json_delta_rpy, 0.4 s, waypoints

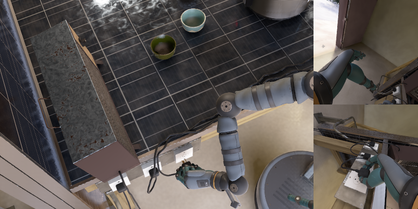R 422 -372 706, -30 -78 -54, 94 -35 -1, 27, tips 18 25 124, 23 68 126, 6 67 125, -10 43 56, -22 42 51. L 430 -19 1057, 47 -73 -49, -86 -51 -6, 96, tips 15 12 123, 21 -106 124, 4 -106 125, -13 -107 122, -28 -104 102. Camera 745 -59 2016, -29 -39 -88, -71 70 -8

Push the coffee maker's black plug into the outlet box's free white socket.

{"right": {"position": {"x": -14.3, "y": -9.2, "z": -24.9}, "rotation": {"roll": -0.7, "pitch": 0.1, "yaw": -0.5}, "grip": 0.13, "thumb": {"thumb_x": 2.4, "thumb_y": 39.2, "thumb_z": -17.5}, "index": {"index_x": -1.4, "index_y": -22.1, "index_z": -7.3}, "middle": {"middle_x": -1.1, "middle_y": -18.9, "middle_z": -8.2}, "ring": {"ring_x": -0.4, "ring_y": -0.5, "ring_z": -0.2}, "little": {"little_x": 0.7, "little_y": -0.8, "little_z": 0.7}}, "left": {"position": {"x": -0.1, "y": -0.3, "z": 0.0}, "rotation": {"roll": 0.0, "pitch": -0.1, "yaw": 0.0}}}
